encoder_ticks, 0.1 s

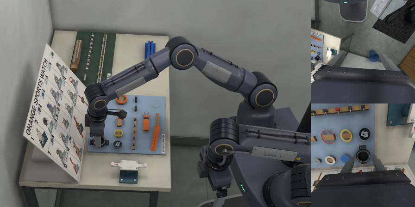R joints 3 58 3 54 -24 70 22, 639 -234 43, 0 0 -100, 25 97 0, 56. L joints -20 8 0 86 -19 93 19, 399 198 321, 0 0 -100, 0 100 0, 110. Torso joints 540. Base. Camera 763 766 1384, -21 -63 -75, -97 25 6
2078,2708,2086,2658,1771,2842,2303,56,1823,2137,2043,3029,1834,3102,2270,110,540,0,0,2048

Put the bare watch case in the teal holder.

2079,2713,2084,2661,1771,2833,2305,56,1823,2137,2043,3029,1834,3102,2270,110,540,0,0,2048
